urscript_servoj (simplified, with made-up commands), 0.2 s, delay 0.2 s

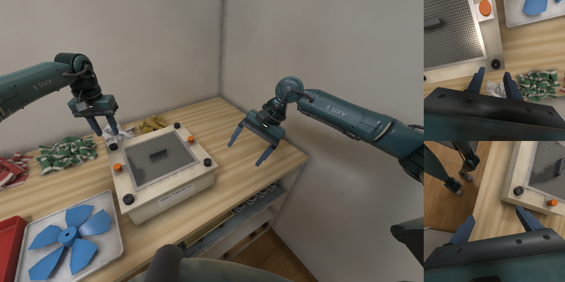R joints 66 56 -62 101 -77 84 81, 449 -198 172, -7 49 -87, 65 69 33, 90. L joints 95 21 -95 45 -85 91 -162, 629 224 190, 0 1 -100, 9 100 1, 42. Torso joints 414. Base. Camera 112 -19 531, 74 -17 -65, -22 -98 0
right: servoj([1.1593, 0.9776, -1.0769, 1.7591, -1.3391, 1.4707, 1.4119])
right: rq_move(46)
left: servoj([1.6552, 0.3711, -1.6662, 0.7800, -1.4770, 1.5811, -2.8226])
left: rq_move(158)
set_torso([0.414])
set_base([0.000, 0.000, 0.0000])

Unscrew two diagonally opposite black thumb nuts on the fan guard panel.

right: servoj([1.3218, 0.7715, -1.1916, 1.7516, -1.5170, 1.5968, 2.1014])
right: rq_move(158)
left: servoj([1.6549, 0.3708, -1.6661, 0.7789, -1.4768, 1.5810, -2.8235])
set_base([0.000, 0.000, 0.0003])
